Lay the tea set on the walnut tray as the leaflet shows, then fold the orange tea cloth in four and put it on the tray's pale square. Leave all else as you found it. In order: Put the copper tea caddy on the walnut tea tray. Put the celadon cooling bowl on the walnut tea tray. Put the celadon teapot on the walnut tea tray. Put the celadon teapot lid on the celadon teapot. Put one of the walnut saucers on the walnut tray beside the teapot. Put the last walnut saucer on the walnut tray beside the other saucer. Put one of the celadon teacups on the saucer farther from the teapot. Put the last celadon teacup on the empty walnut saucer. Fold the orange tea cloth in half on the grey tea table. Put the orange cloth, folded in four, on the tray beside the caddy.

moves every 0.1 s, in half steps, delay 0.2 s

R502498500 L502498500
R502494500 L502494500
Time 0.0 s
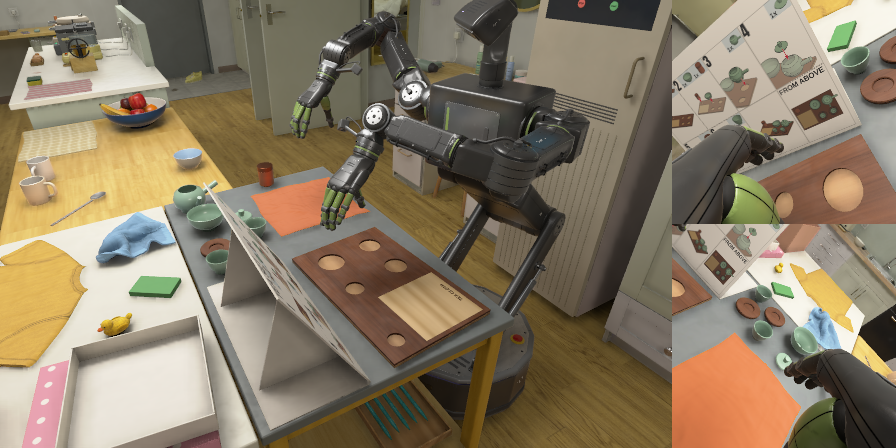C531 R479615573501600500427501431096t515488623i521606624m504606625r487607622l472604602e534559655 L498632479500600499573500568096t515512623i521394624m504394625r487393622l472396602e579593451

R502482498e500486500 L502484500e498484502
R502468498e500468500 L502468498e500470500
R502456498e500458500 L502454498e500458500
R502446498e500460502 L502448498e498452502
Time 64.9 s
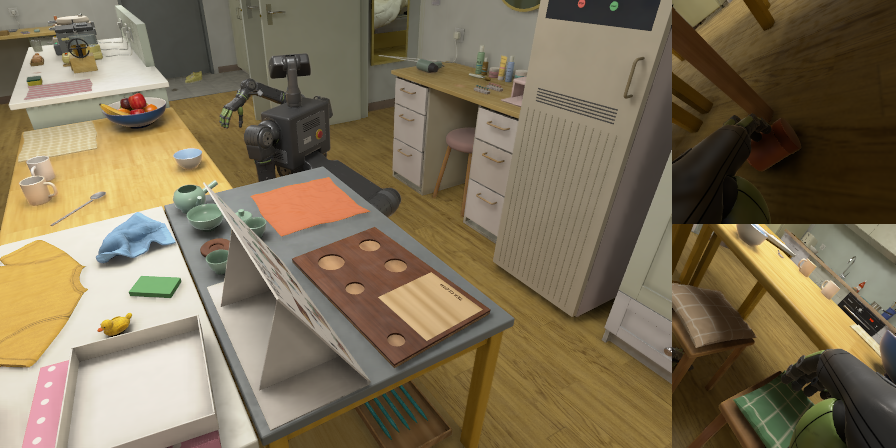C531 R361686796485596477447472420081t515499625i521595626m504595625r487596621l473595607e436680860 L351850659494600499545503589096t515536606i521371607m503370608r487369604l470376585e413746698

L498492500e509498488
L500488498m501501500e513498489
L500486498m500499499e515498489
L500486500e512498491
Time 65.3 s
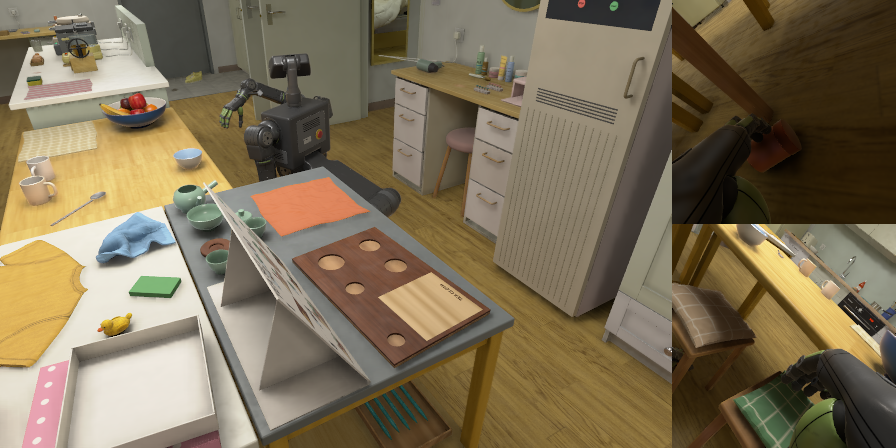C531 R361686796485596477447472420081t515499625i521595626m504595625r487596621l473595607e436680860 L351849660494600500545503589096t515536606i521371607m504371610r487369604l470376585e415746696

Lm500498499e508500494
hold
hold
hold
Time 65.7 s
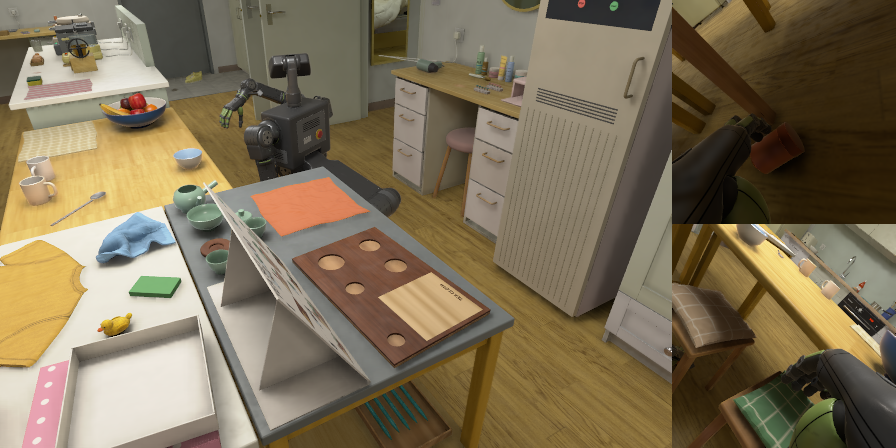C531 R361686796485596477447472420081t515499625i521595626m504595625r487596621l473595607e436680860 L351847660495600500545503589096t515536606i521371607m504370609r487369604l470376585e417746694

hold
hold
L498498491498500500500
L493500484
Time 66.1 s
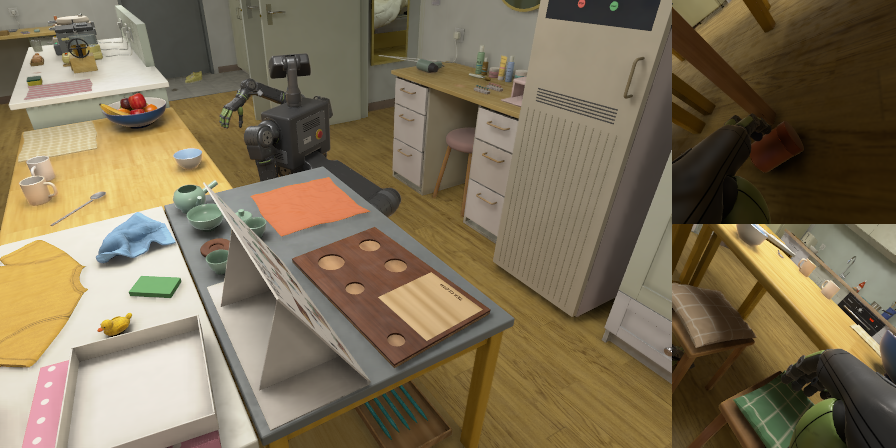C531 R361686796485596477447472420081t515499625i521595626m504595625r487596621l473595607e436680860 L351847660495600500545503589096t515536606i521371607m504370608r487369604l470376585e417746694

L491504479498500501500
L491506477495498503500
L491510477
L492516482498500501500
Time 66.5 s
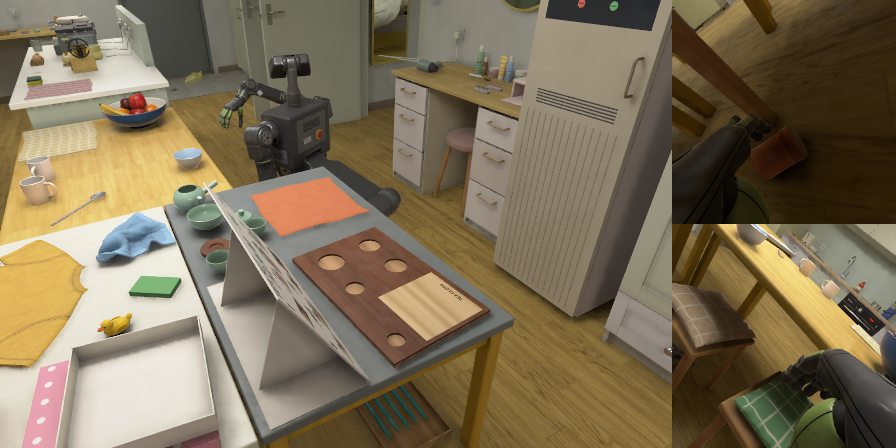C531 R361686796485596477447472420081t515499625i521595626m504595625r487596621l473595607e436680860 L350847656494600498545504589096t515536606i521371607m504370608r487369604l470376585e415746693

L495520488
L499520498
L501518504
L504514511
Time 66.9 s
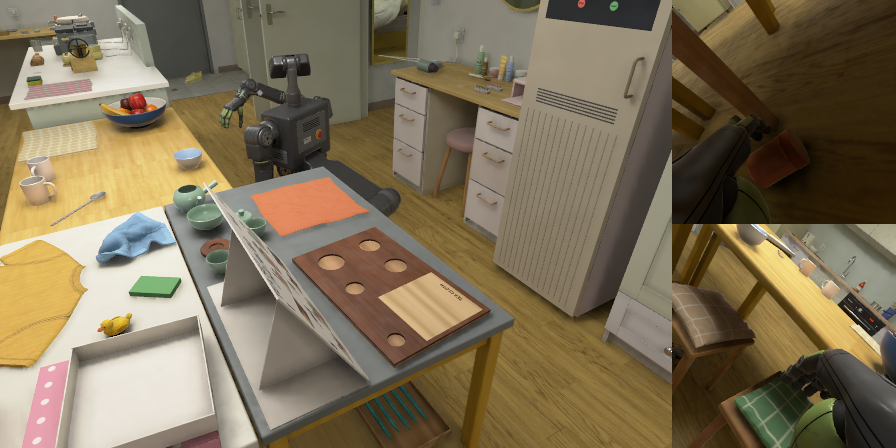C531 R361686796485596477447472420081t515499625i521595626m504595625r487596621l473595607e436680860 L348851653493600496545506589096t515536606i521371607m504370608r487369604l470376585e409746690

L505504512
L507496512
L507492514
L508492516
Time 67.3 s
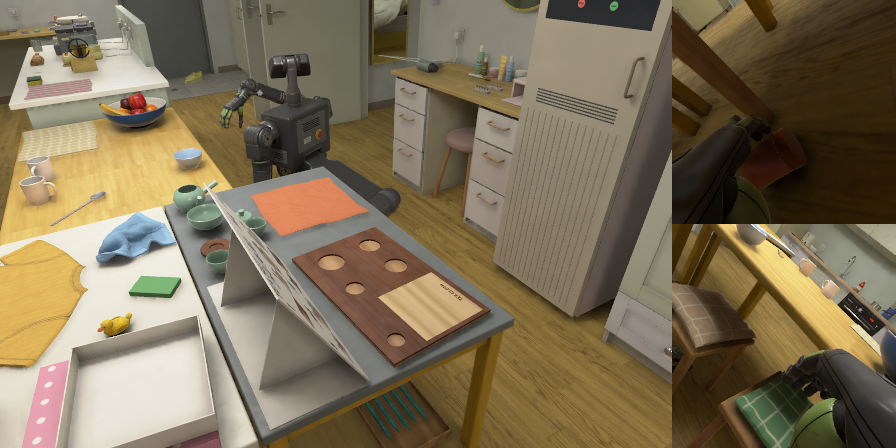C531 R361686796485596477447472420081t515499625i521595626m504595625r487596621l473595607e436680860 L349853655493600496545506589096t515536606i521371607m504369608r487369604l470376585e405746691

L510492519
L509492521
L509494523
L509494521
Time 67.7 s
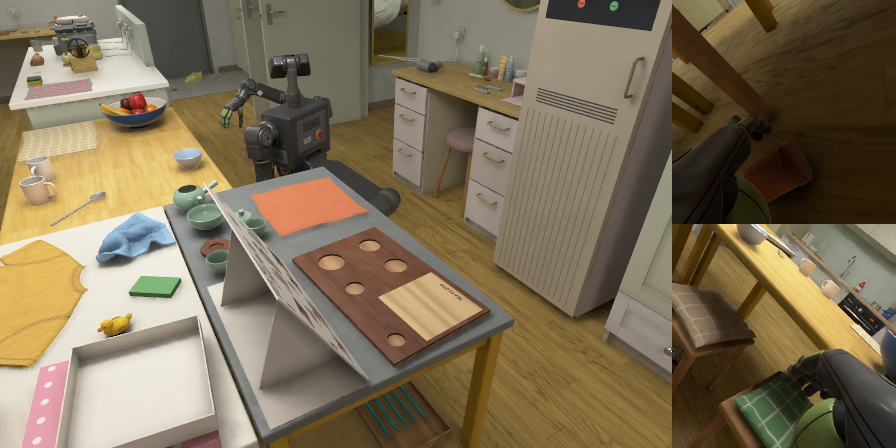C531 R361686796485596477447472420081t515499625i521595626m504595625r487596621l473595607e436680860 L351852659493600496545507589096t515536606i521371607m504369608r487369604l470376585e410746693

L510494519
L508496516
L505498514e507500496
L502498509e505500489
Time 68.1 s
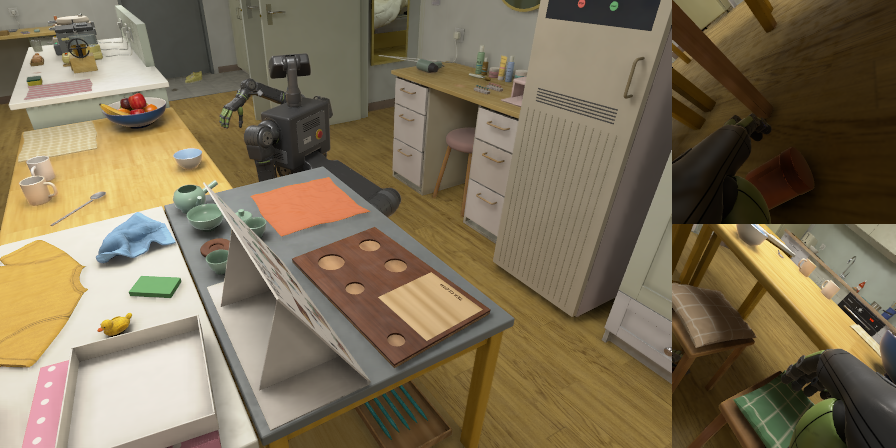C531 R361686796485596477447472420081t515499625i521595626m504595625r487596621l473595607e436680860 L353851663493600496545507589096t515536606i521371607m504369608r487369604l470376585e414746696

Le505500489
L502496500
L500490498e509498490
L500488500e511496488
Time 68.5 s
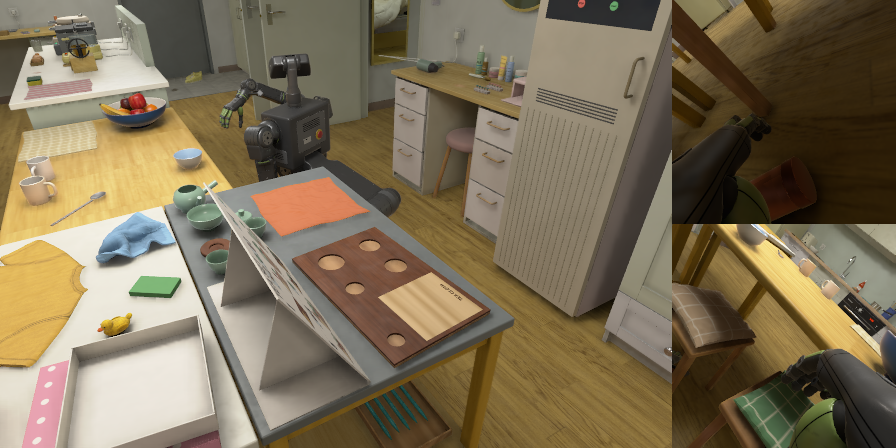C531 R361686796485596477447472420081t515499625i521595626m504595625r487596621l473595607e436680860 L353851664493600496545507589096t515536606i521371607m504369608r487369604l470376585e416746695

L499486498e513498487
L500486498e515498489
L498488500
hold
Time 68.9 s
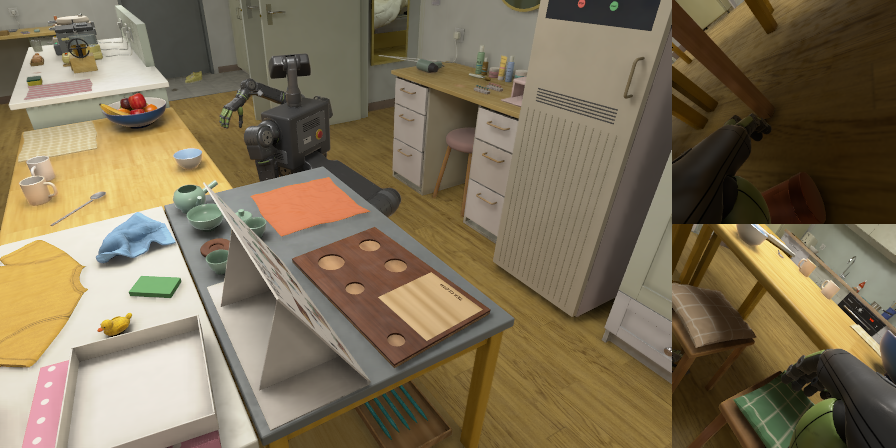C531 R361686796485596477447472420081t515499625i521595626m504595625r487596621l473595607e436680860 L353848664493600496545507589096t515536606i521371607m504369608r487369604l470376585e418746693

hold
hold
hold
hold
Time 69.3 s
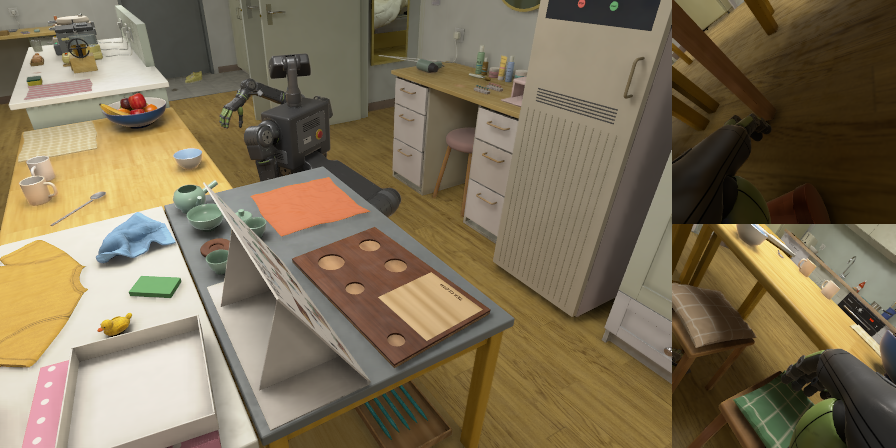C531 R361686796485596477447472420081t515499625i521595626m504595625r487596621l473595607e436680860 L353847664493600496545507589096t515536606i521371607m504369608r487369604l470376585e419745692

L500500500
hold
hold
hold
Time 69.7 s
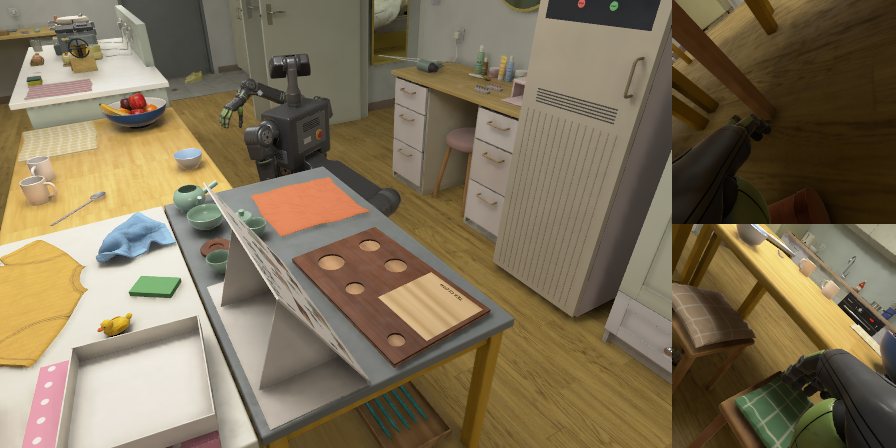C531 R361686796485596477447472420081t515499625i521595626m504595625r487596621l473595607e436680860 L353848664493600496545506589096t515536606i521371607m504369608r487369604l470376585e419745692

L500500500502502500500t501493508i500511510m500512510r500512510l502511511
L502500500504504501500t500488510
L504502499506504501500i500511509m500513509r500512510l502512511
L506502499506506501500t500491505i500514508m500513508r500512508l500511508
L509504498506506501500i500513508m500513507r500513508l500515509
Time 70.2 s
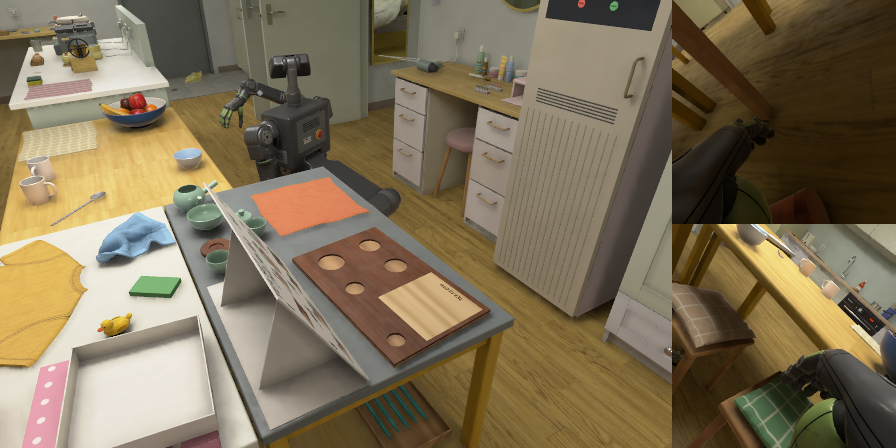C531 R361686796485596477447472420081t515499625i521595626m504595625r487596621l473595607e436680860 L354848664492600498546505589096t515531612i521378614m504378616r487377612l472386595e420745691

L511504498506504501500t500496502i500512506m500512505r500513505
L511506498508504502500t500496502i500512504m500512502r500513502l500504502
L512506501508506502500t500495503i500513502m500511501r500512500l500502501
L515508499506506501500t500493505i500507500m500506501r500506500
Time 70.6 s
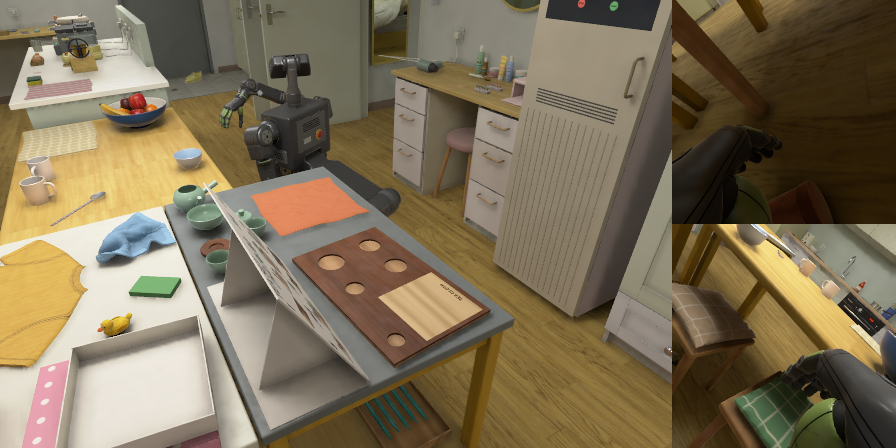C531 R361686796485596477447472420081t515499625i521595626m504595625r487596621l473595607e436680860 L356849664491600504550501587096t515521618i521395624m504395625r487394621l472404606e422745689

L514508501506504501500t500493504i500501499m500505500r500504500
L512508501506504501500t500488504i500500499
L512506501504504501500t500486503
L512506501504504501500t500489503i500505500m500502500
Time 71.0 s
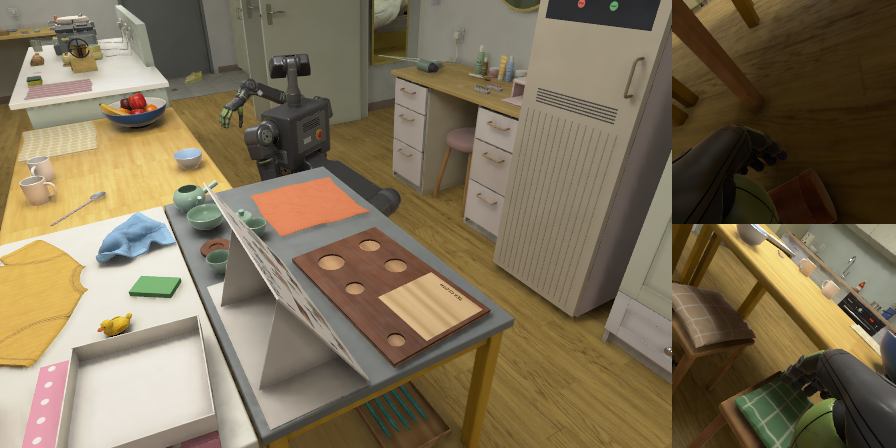C531 R361686796485596477447472420081t515499625i521595626m504595625r487596621l473595607e436680860 L358851665490599508553498585095t515515622i521405626m504403625r487403621l472405607e423744687

L512506501504504501500t500498500i500501500m499501500
L510506500504502501500t500499499i500499500
L506504499t500501499i500498500
L504502499502502500500t500499499
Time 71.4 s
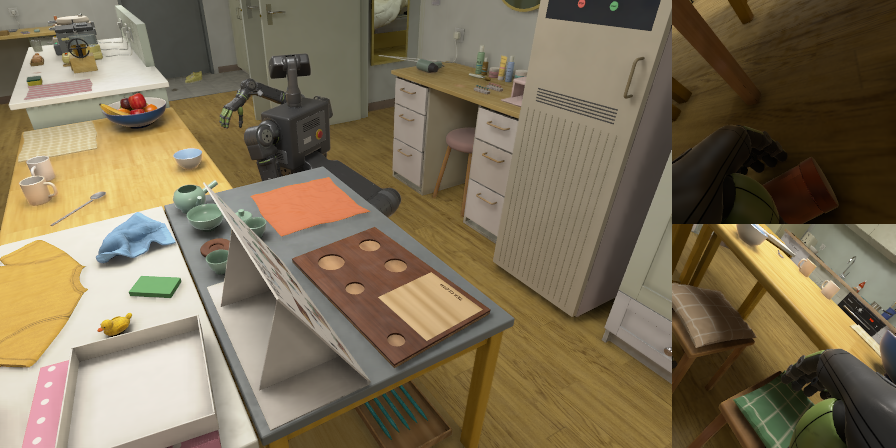C531 R361686796485596477447472420081t515499625i521595626m504595625r487596621l473595607e436680860 L361853665490599512556495583080t515502626i521407626m504406625r487404621l472405607e424744686

Lt500488501i500507500m500504500
Lt500499500i500500499m501500500
Li500498500
Li500496500m500498500
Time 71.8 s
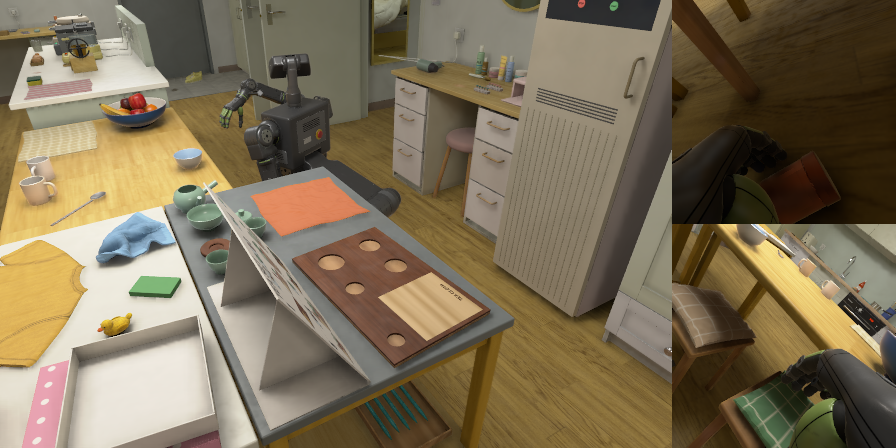C531 R361686796485596477447472420081t515499625i521595626m504595625r487596621l473595607e436680860 L362853665490599514556494582077t515499625i521407626m504407625r487404621l472405607e424744686

hold
Lt500496499i500506500m500506500r500507500l500505502
L500498502t500490500i500512500m500512500r500513500l500511502
L501498502t500489500i500512500m500512500r500513500l500511502
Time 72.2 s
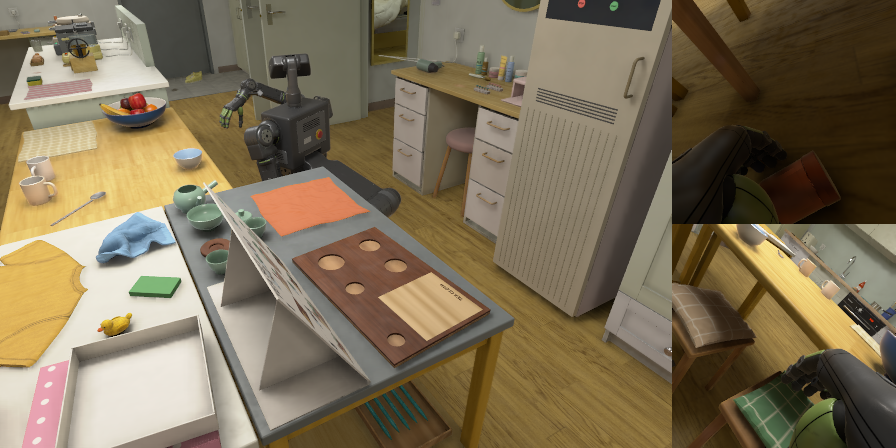C531 R361686796485596477447472420081t515499625i521595626m504595625r487596621l473595607e436680860 L362853665490599514556494582077t515500625i521407625m504407625r487406621l472406607e424744686

Lt500488500i500512500m500512500r500512500l500512500
L501498502t500490500i500512500m500512500r500512500l500511500
Lt500490500i500512500m500512500r500512500l500511500
Lt500499500i500504500m500507500r500507500l500504500
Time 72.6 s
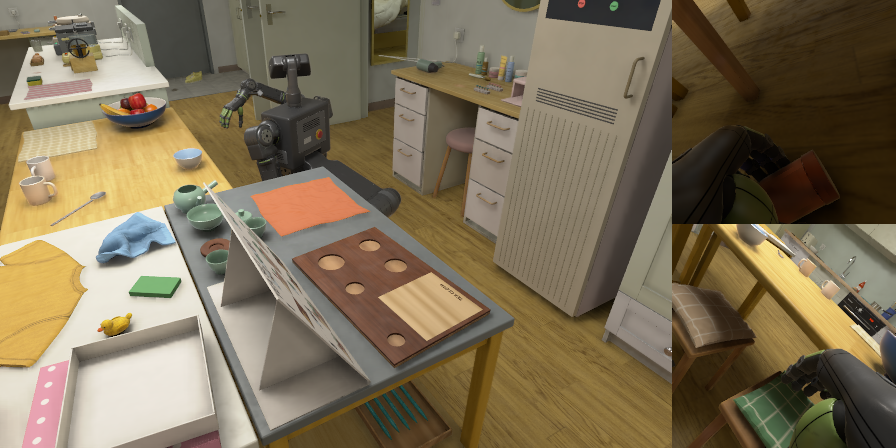C531 R361686796485596477447472420081t515499625i521595626m504595625r487596621l473595607e436680860 L362853665490599514556494582051t515487625i521421625m504421625r487421621l472420609e425744686

L500498500t500495499i500500499m500498499r500502500l500501500
Lt500488498i500502499m500498499r500499500
Lt501483498i500504499m500499499r501500500
Lt500487498i500506499m500503499r500501500
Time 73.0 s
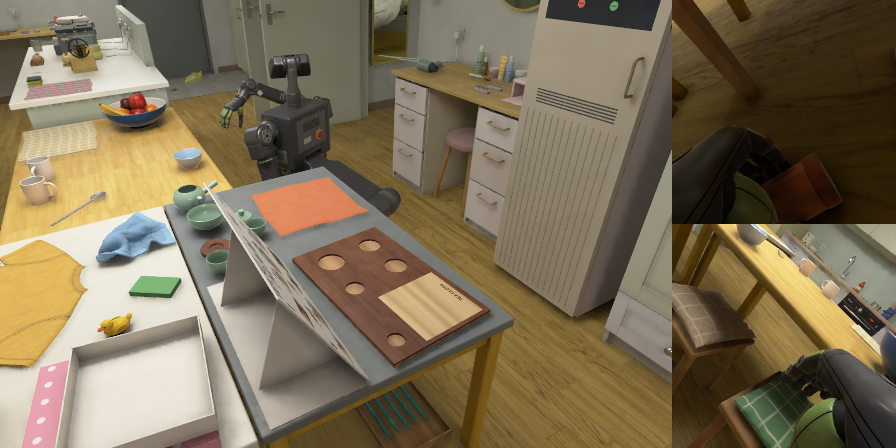C531 R361686796485596477447472420081t515499625i521595626m504595625r487596621l473595607e436680860 L362853665490599514556494583047t515487625i521425625m504425625r487429621l472427609e425744686

Lt501486498i500510499m500507499l500503500
hold
Lr500502500
L500496500t500486498
L500492500
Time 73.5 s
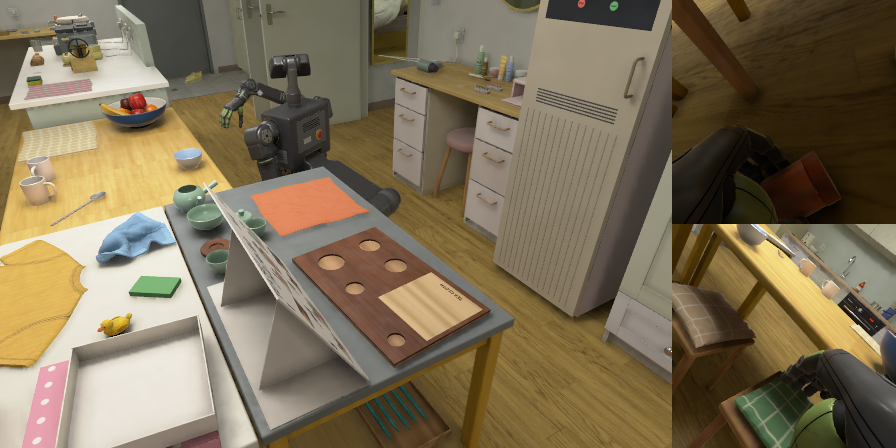C531 R361686796485596477447472420081t515499625i521595626m504595625r487596621l473595607e436680860 L362853665490599514556494583045t515484624i521424626m504424625r487428622l472429609e425744686

L500488500
L500486500
L500486498r501502500
L500486500
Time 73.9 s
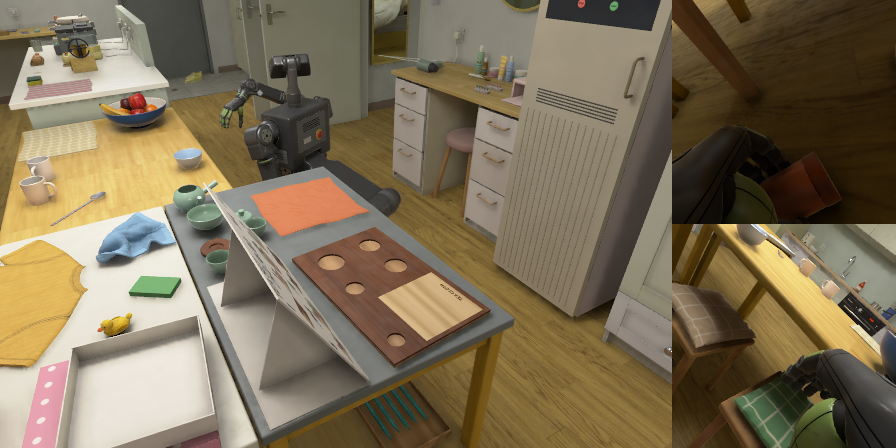C531 R361686796485596477447472420081t515499625i521595626m504595625r487596621l473595607e436680860 L362852665490599514556494583045t515484624i521425626m504424625r487429622l472429609e426743685

L500490500
hold
hold
L500498500
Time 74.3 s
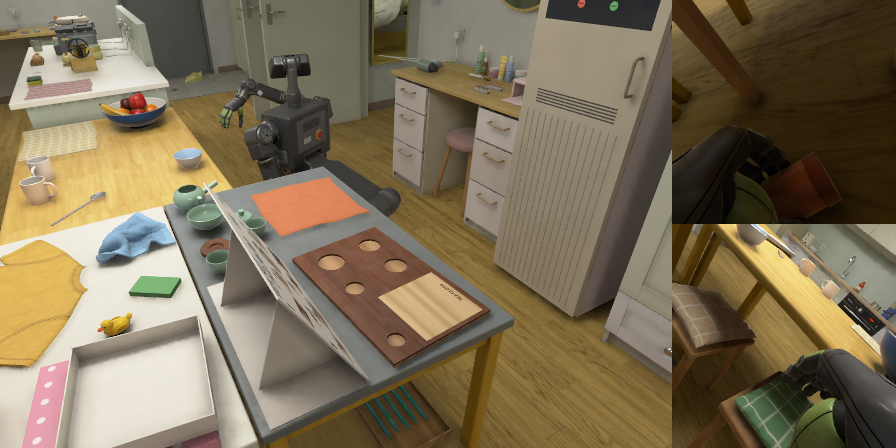C531 R361686796485596477447472420081t515499625i521595626m504595625r487596621l473595607e436680860 L362849665490599514556494582045t515484624i522425626m504425625r488429622l472429609e428742684

B500499500
B497493500
B492482500
B486470500
B481459500
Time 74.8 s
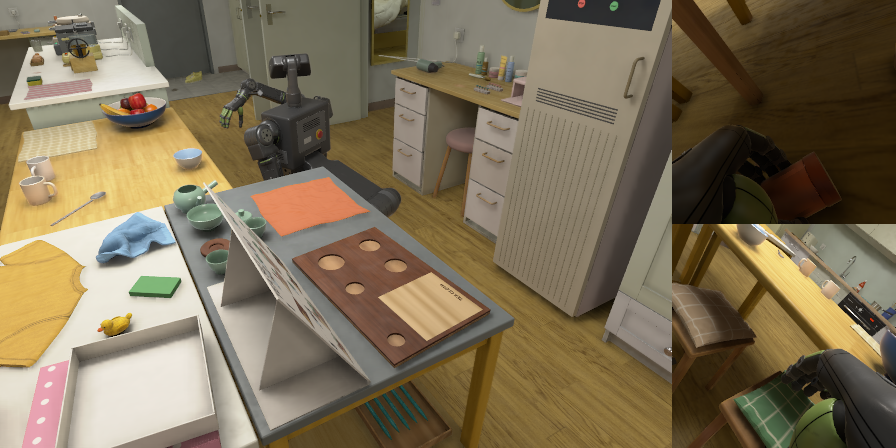C531 R361686796485596477447473419081t515499625i521595626m504595625r487596621l473595607e437680861 L363849666490599514556494583045t515484624i522425626m504425625r488429622l472429609e429742684

B478451500
B476446500
B475444500
B475445500
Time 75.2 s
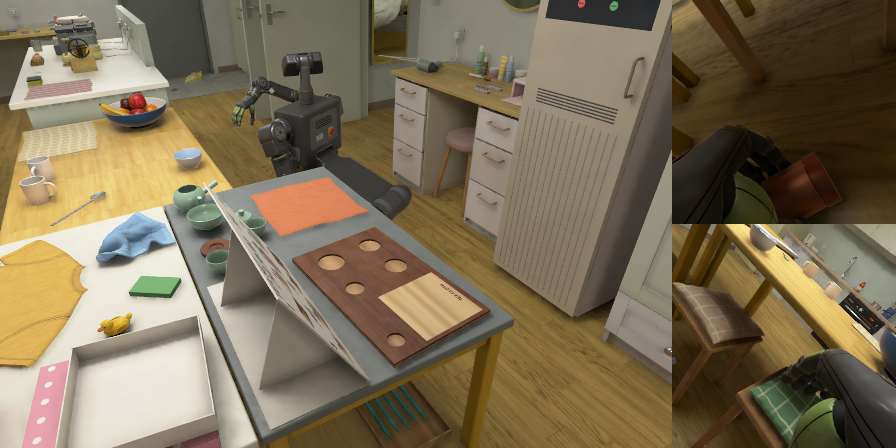C531 R377686805485596477447473419081t515499625i521595626m504595625r487596621l473595607e453680870 L378849675490599514556494583045t515484624i522425626m504425625r488429622l472429609e445742693

B477450500
B480457500
B485465500
B490477500
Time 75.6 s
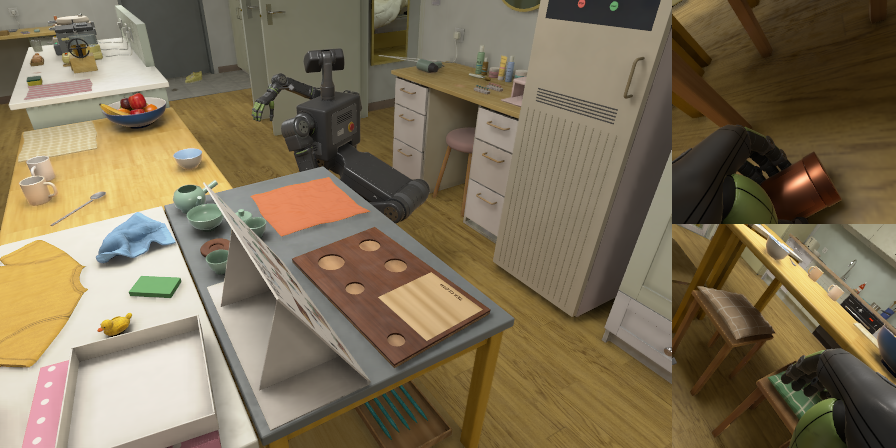C531 R400686819485596477448472420081t515499625i521595626m504595625r487596621l473595607e475680883 L401849688490599514556495583045t515484624i522425626m504425625r488429622l472429609e467742707

B495490500
hold
hold
hold
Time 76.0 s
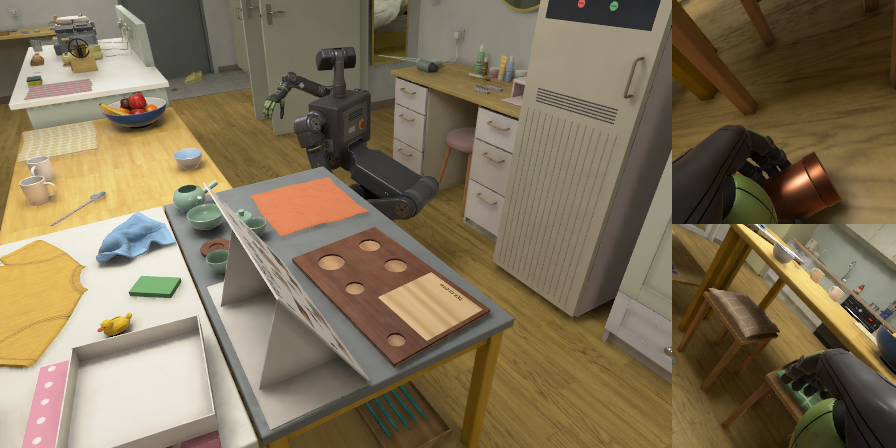C531 R410686825485596477447472420081t515499625i521595626m504595625r487596621l473595607e485680889 L411849694489599514556495583045t515484624i522425626m504425625r488429622l472429609e477742713

Li499509498r500502499
hold
hold
hold
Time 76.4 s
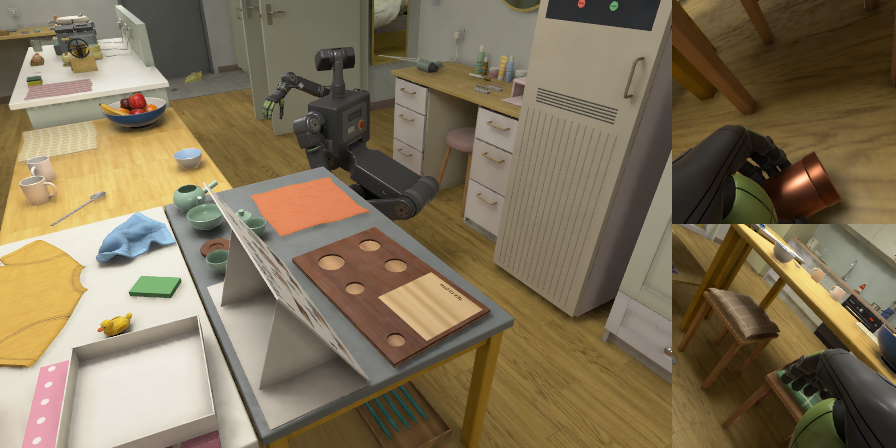C531 R409686825485596477447472420081t515499625i521595626m504595625r487596621l473595607e485680889 L411849694490599514556494583045t515484624i521425626m504425625r488430622l472429609e477742713

R500496502 L500496500
R500492502e500492500 L500490500e500492500
R500484500e500484500 L500484500e500484500
R500478500e500478500 L500476500e498478501
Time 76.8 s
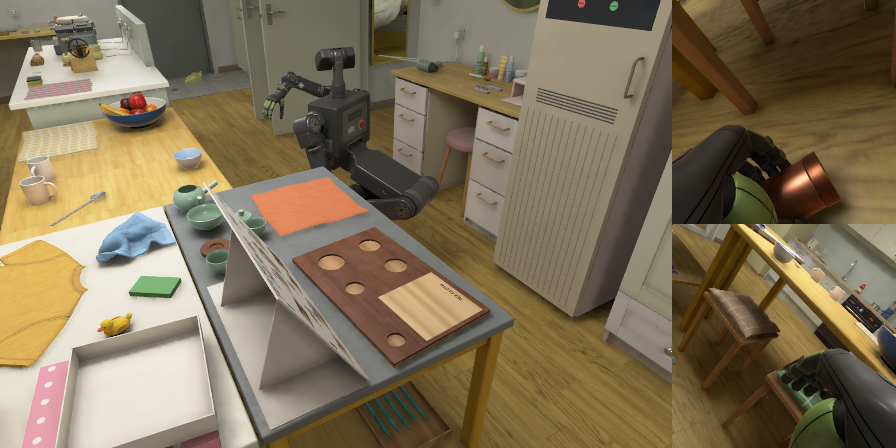C531 R410686825485596477447472420081t515499625i521595626m504595625r487596621l473595607e485680889 L411849694490599514556494583045t515484624i521425625m504425625r487430621l472429609e477742712

R500472502e500472500 L498470500e498472500
R498466501e500466500 L500464500e498466500
R498460500e500460500 L500458500e500460500
R500454500e498456500 L500452500e502456499
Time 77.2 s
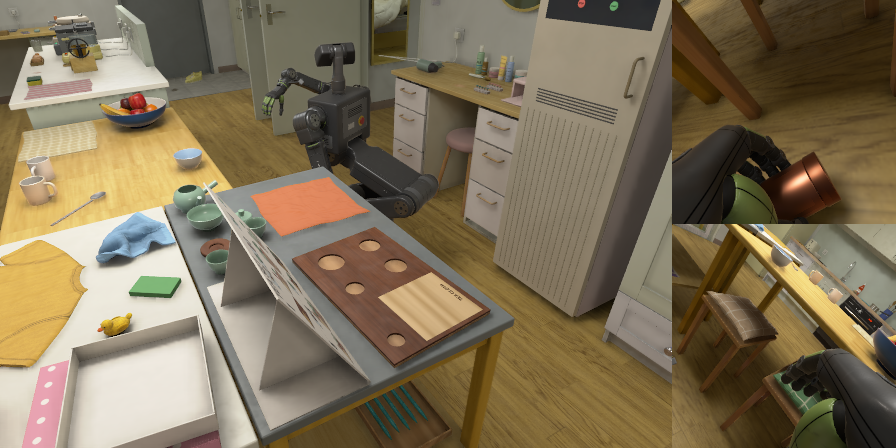C531 R410680825485596477447472420081t515499625i521595626m504595625r487596621l473595607e485675889 L411843694490599514556494583045t515484624i521425625m504425625r487430621l472429609e478737712

R500448502e498454500 L500448500e507454496
R500448502e498452500 L500448500e508454494
R500452500e498454500 L500452500e505456495
R500458500e500458500 L500456500e502458499
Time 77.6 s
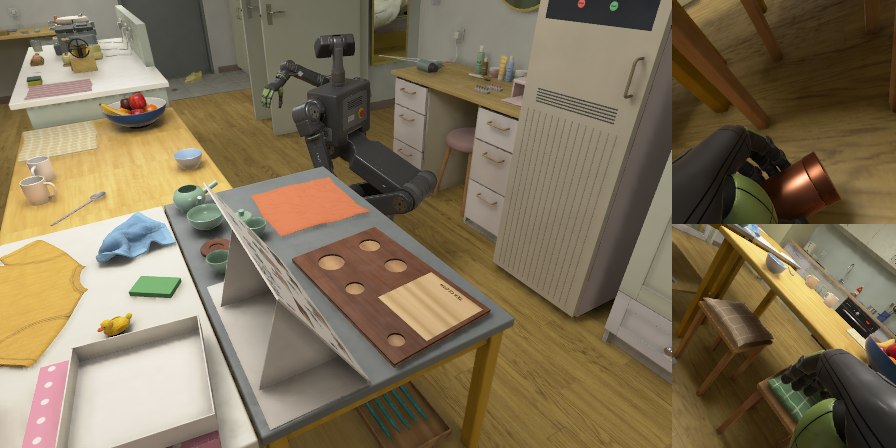C531 R409670825485596477447472420081t515499625i521595626m504595625r487596621l473595607e485666889 L411833694490599514556494583045t515484624i521425625m504425625r487430621l472429609e478728712

R500460502e500460500 L500458500e500460500
R500462502e500462500 L500460500e498460501
R500462502e500460500 L500460500e498460501
R500458500e500458500 L500456500e500458500
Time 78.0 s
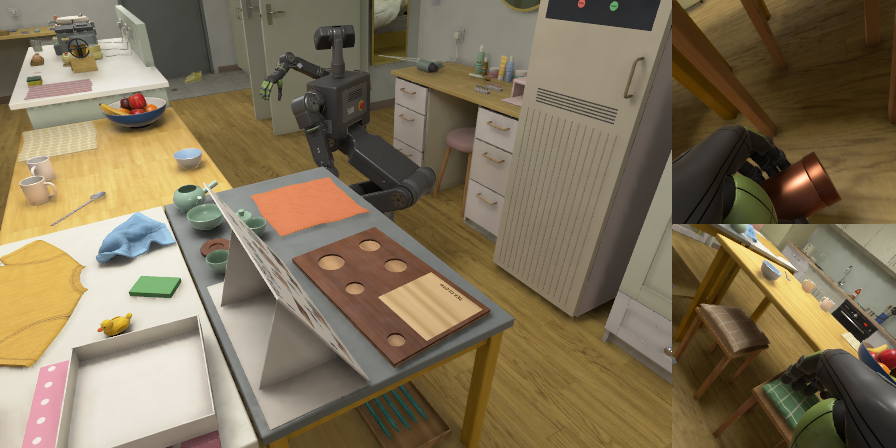C531 R410659825485596477447472420081t515499625i521595626m504595625r487596621l473595607e485654889 L411822694490599514556494583045t515484624i521425625m504425625r487430621l472429609e479717711

R500458500e500458500 L500458500e500458502
R500458500e500458500 L500458500e500458500
R500458502e500460500 L500458502e500458500
R500456502e500458500 L500456500e502458499
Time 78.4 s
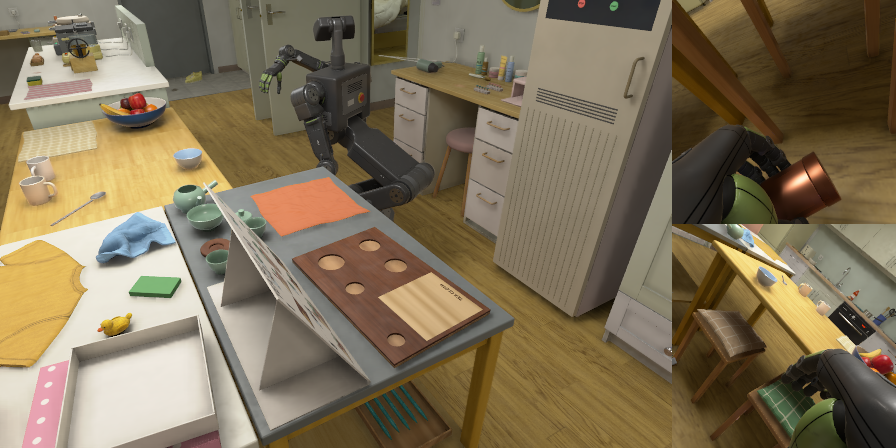C531 R410650824485596477447472419081t515499625i521595626m504595625r487596621l473595607e485645889 L411813694490599514556494583045t515484624i521425625m504425625r487430621l472429609e479708712

R498458501e500458500 L500456500e502458499
R500460500e500460500 L500458500e500460500
R500460500e500462500 L500460500e498460501
R500460502e500460500 L500460502e498460501
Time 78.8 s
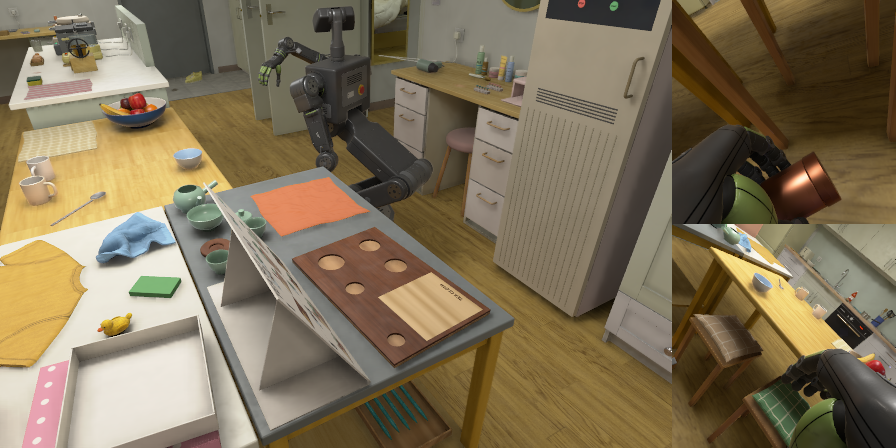C531 R409642825485596477447472420081t515499625i521595626m504595625r487596621l473595607e485638889 L411805694490599514556494583045t515484624i521425625m504425625r487430621l472429609e479701711

R500460502e500460500 L500460500e500460502
R500460502e500460500 L500460500e500460500
R500460500e500460500 L500458500e500460500
R500458500e500458500 L500456500e502458499
